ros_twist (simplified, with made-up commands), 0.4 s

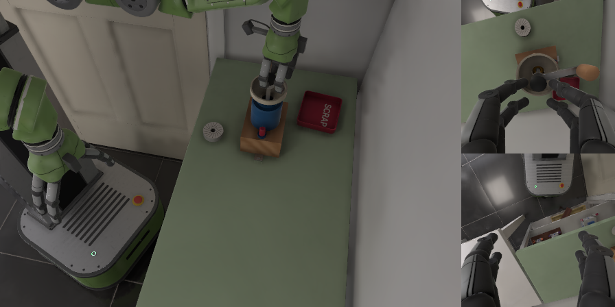R 373 -108 236, 0 0 -100, 0 100 0, 126, tips 18 -74 147, 18 74 147, -18 74 147, -18 -74 147. L 570 346 233, -1 0 -100, -12 99 0, 32, tips 18 24 146, 18 -24 146, -18 -23 146, -18 23 146. Base. Camera 824 -256 918, -29 45 -84, 85 53 0

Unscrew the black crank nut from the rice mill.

right_twist: {linear: {x: 0.000, y: 0.000, z: 0.000}, angular: {x: 0.00, y: 0.00, z: 0.00}}
right_gripper: {position: 0.126}
right_thumb: {thumb_x: 0.000, thumb_y: 0.000, thumb_z: 0.000}
right_index: {index_x: 0.000, index_y: 0.000, index_z: 0.000}
right_middle: {middle_x: 0.000, middle_y: 0.000, middle_z: 0.000}
right_ring: {ring_x: 0.000, ring_y: 0.000, ring_z: 0.000}
left_twist: {linear: {x: -0.016, y: -0.035, z: 0.000}, angular: {x: 0.00, y: 0.01, z: -2.22}}
left_gripper: {position: 0.033}
left_thumb: {thumb_x: 0.000, thumb_y: 0.000, thumb_z: 0.000}
left_index: {index_x: 0.000, index_y: 0.000, index_z: 0.000}
left_middle: {middle_x: 0.000, middle_y: 0.000, middle_z: 0.000}
left_ring: {ring_x: 0.000, ring_y: 0.000, ring_z: 0.000}
cmd_vel: {linear: {x: 0.000, y: 0.000}, angular: {z: 0.000}}
